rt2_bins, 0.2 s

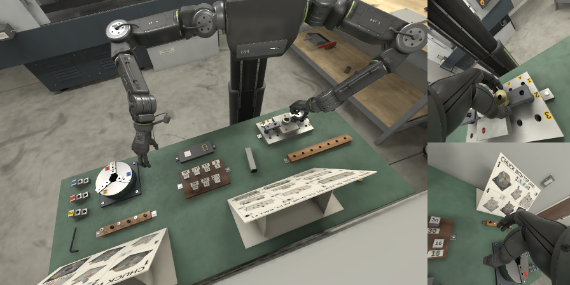R 463 -462 205, 0 0 -100, 94 -34 0, 65, tips 13 0 104, 20 78 105, 5 78 105, -8 34 56, -18 33 50. L 231 195 83, 0 0 -100, 87 49 0, 39, tips 13 -13 105, 20 -64 105, 5 -64 105, -9 -34 55, -18 -33 50. Base. Camera 842 -196 815, -56 -4 -83, 6 99 -8

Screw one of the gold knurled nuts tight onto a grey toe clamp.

0 128 128 128 128 128 128 48 128 128 128 128 128 128 128 128 128 128 128 128 128 128 128 128 128 127 128 128 128 164 129 126 128 128 129 128 127 129 128 128 128 128 128 128 128 128 128 128
